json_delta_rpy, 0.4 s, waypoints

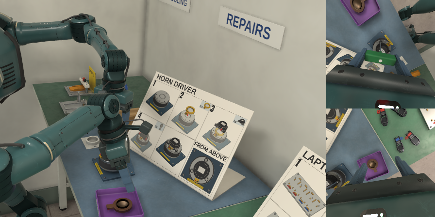R 442 -335 147, 33 -9 -94, -15 -99 4, 80. L 423 -112 181, 0 0 -100, -75 66 0, 75. Base. Camera 293 -1089 707, 25 87 -42, 97 -24 9

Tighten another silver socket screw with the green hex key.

{"right": {"position": {"x": -0.5, "y": -0.4, "z": -0.5}}, "left": {"position": {"x": 0.0, "y": 0.0, "z": -4.0}, "rotation": {"roll": 0.0, "pitch": 0.1, "yaw": 2.1}, "grip": 0.60}, "base": {"forward": -0.1, "left": -0.1, "turn_left": 0.0}}
